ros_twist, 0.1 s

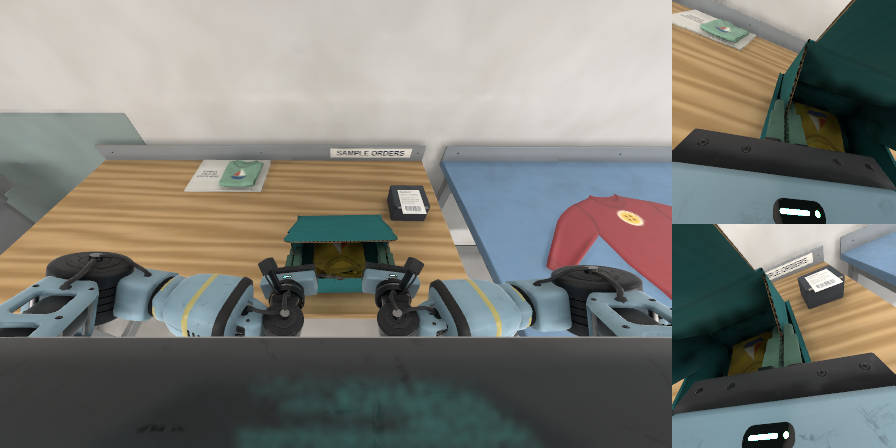R 425 -119 146, 96 -5 -27, -9 -99 -10, 3. L 423 100 138, 95 3 -31, 6 -99 10, 3. Base. Head 0 50. Camera 107 0 626, 64 0 -77, 0 -100 0

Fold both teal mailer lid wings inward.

right_twist: {linear: {x: -0.001, y: -0.004, z: -0.016}, angular: {x: -0.05, y: -0.19, z: 0.06}}
right_gripper: {position: 0.003}
left_twist: {linear: {x: -0.007, y: 0.008, z: -0.019}, angular: {x: -0.02, y: -0.19, z: -0.06}}
left_gripper: {position: 0.004}
cmd_vel: {linear: {x: 0.000, y: 0.000}, angular: {z: 0.00}}
head: {pan: 0.00, tilt: 0.00}
